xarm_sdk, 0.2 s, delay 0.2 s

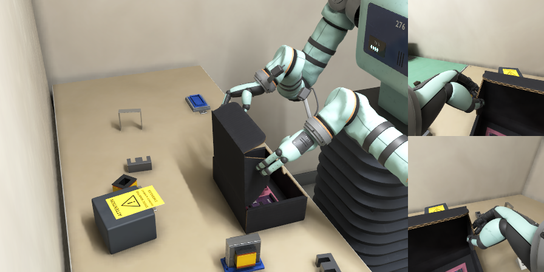R 470 -54 980, 47 50 -73, 74 -68 0, 13, tips 11 29 104, 16 55 106, 3 52 105. L 472 149 980, 46 -50 -74, -74 -67 -1, 13, tips 10 -30 104, 17 -57 106, 4 -53 106. Base. Camera 843 881 1542, -26 -81 -52, -95 31 -1
right.set_servo_cartesian([470.4, -53.7, 979.7, 179.8, -43.2, 47.6])
right.set_gripper_position(132)
right.move_thumb(11.4, 28.6, 104.0)
right.move_index(16.5, 55.2, 106.2)
right.move_middle(2.7, 52.2, 105.2)
left.set_servo_cartesian([471.6, 149.1, 980.1, -179.5, -42.7, -48.0])
left.set_gripper_position(136)
left.move_thumb(10.4, -29.6, 103.9)
left.move_index(16.7, -56.9, 106.4)
left.move_middle(3.7, -53.2, 105.9)
base.move(0.0, 0.0, 0.0)

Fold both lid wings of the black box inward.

right.set_servo_cartesian([472.8, -80.2, 978.4, 179.9, -43.5, 51.6])
right.set_gripper_position(449)
right.move_thumb(12.6, 13.4, 104.5)
right.move_index(18.1, 69.6, 103.2)
right.move_middle(3.2, 64.9, 105.3)
left.set_servo_cartesian([473.7, 174.4, 978.4, -180.0, -42.9, -51.7])
left.set_gripper_position(438)
left.move_thumb(12.4, -13.3, 104.1)
left.move_index(18.2, -68.3, 103.6)
left.move_middle(3.7, -65.4, 105.4)
base.move(0.1, -0.1, 0.0)
